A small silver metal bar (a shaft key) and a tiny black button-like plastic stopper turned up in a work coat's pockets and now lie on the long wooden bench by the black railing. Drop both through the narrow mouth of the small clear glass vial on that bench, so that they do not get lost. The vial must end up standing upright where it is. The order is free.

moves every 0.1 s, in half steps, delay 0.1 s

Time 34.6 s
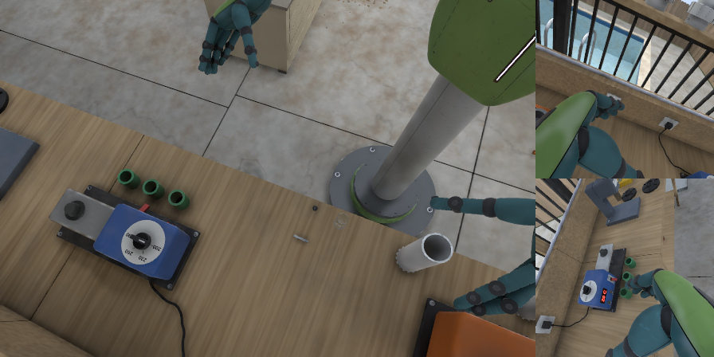C569 R475621353489544411415542531096t515488623i521606624m504606625r487607622l472604602e500643454 L550602263417555496492495600096t515512623i521394624m504394625r487393622l472396602e652610249

hold
Rm500498500
Ri498500500m500481499r500489501l500498501
Ri496500500m500456485r500458494l502476507
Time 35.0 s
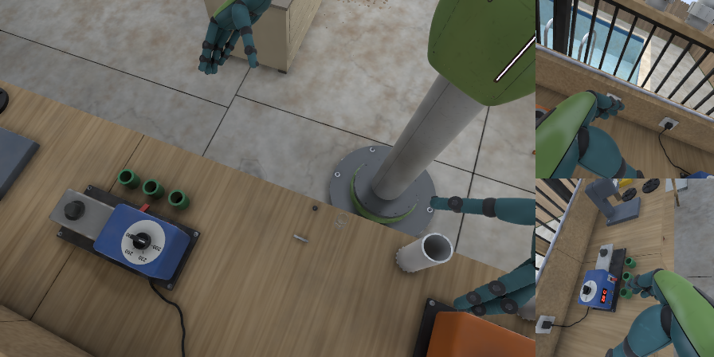C569 R475621353489544411415542531096t515488623i521606624m504604625r487606622l472604602e500643454 L550602263417555496492495600096t515512623i521394624m504394625r487393622l472396602e652610249

Ri495500500m502446462r502437467l506446496
Rm502461457r503452448l507440467
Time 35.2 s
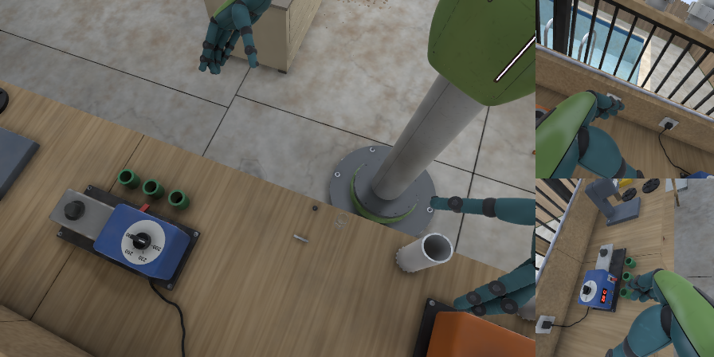C569 R475621353489544411415542531085t515488623i518605624m504570616r487574619l473587608e500643454 L550602263417555496492495600096t515512623i521394624m504394625r487393622l472396602e652610249

Ri498500500m502484471l505464455
Rl501491466
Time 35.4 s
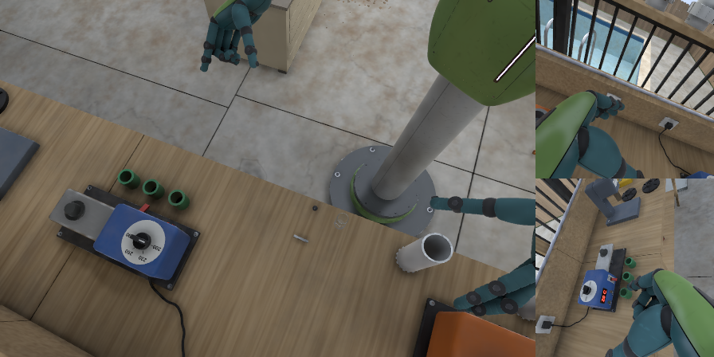C569 R475621353489544411415542531072t515488623i516604624m506545584r490540579l478540584e500643454 L550602263417555496492495600096t515512623i521394624m504394625r487393622l472396602e652610249

Rm500499494l500501485
Ri500499500m500500495r500500495
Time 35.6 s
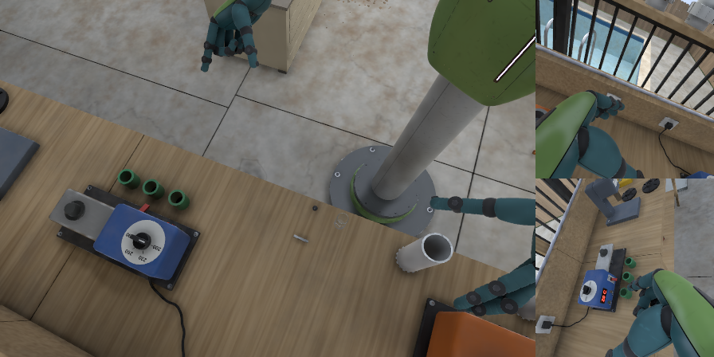C569 R475621353489544411415542531072t515488623i515605624m506543579r490540571l479538563e500643454 L550602263417555496492495600096t515512623i521394624m504394625r487393622l472396602e652610249

R505500496501498502500t500506502i500494502l500501498
R510502489503496503500t500511501i500489501
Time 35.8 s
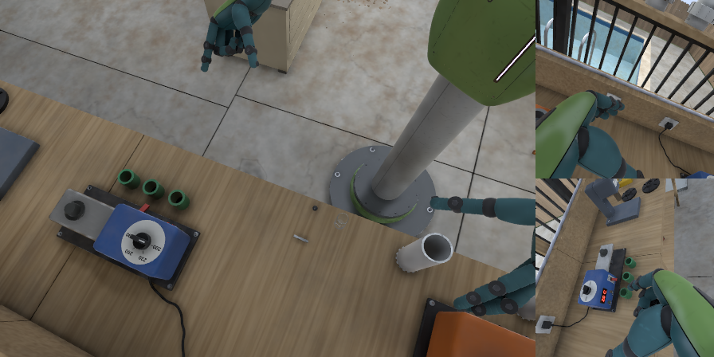C569 R475621353489544411415542531071t515488623i515604624m506543575r490540568l479539560e500643454 L550602263417555496492495600096t515512623i521394624m504394625r487393622l472396602e652610249

R518506481509494505500t500511501i500485498
R525512473511490506500t500510499i500489495
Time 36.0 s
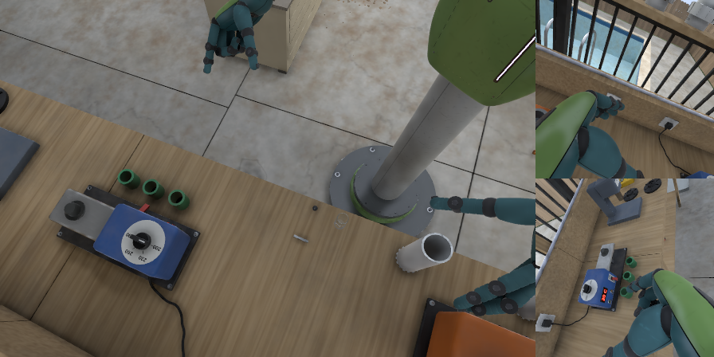C569 R477621352490546412413540530058t515496625i515595626m506543574r490540566l478539560e499643451 L550602263417555496492496600096t515512623i521394624m504394625r487393622l472396602e652610249

R535522465513488510500t500509495i500490488
R541532460516486511500t500511489i501489485
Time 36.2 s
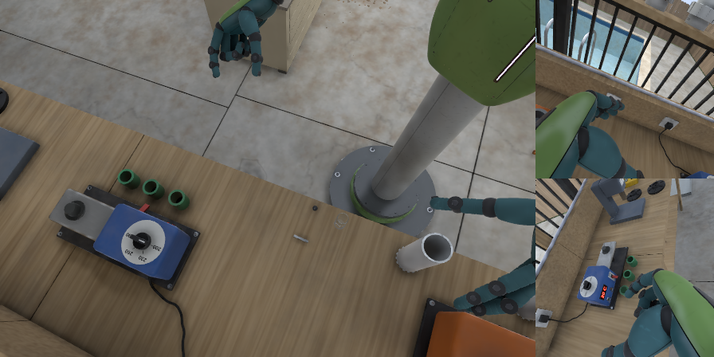C569 R479622349492549413412537529050t515501624i515588623m506543574r490540566l478539560e499643450 L550602263417555496492495600096t515512623i521394624m504394625r487393622l472396602e652610249

R543538459518482512500t500511484i501489489
R544544461519482513500t501510487i501490495
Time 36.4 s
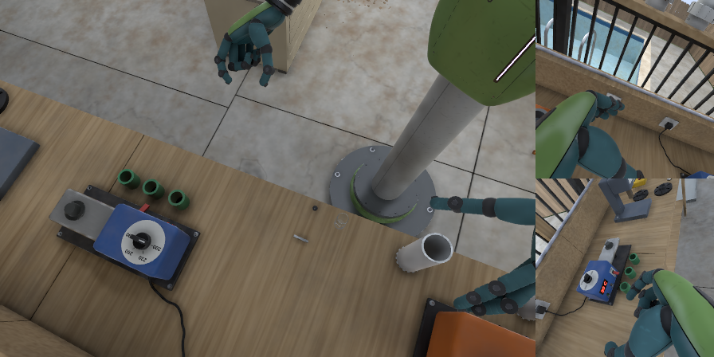C569 R485627344495555417408530525035t516511617i516578610m506543574r490540566l478539560e497644444 L550602263417555496492496600096t515512623i521394624m504394625r487393622l472396602e652610249

R545548463518484512500t501511493i501491499
R544550461518482512500t501510497
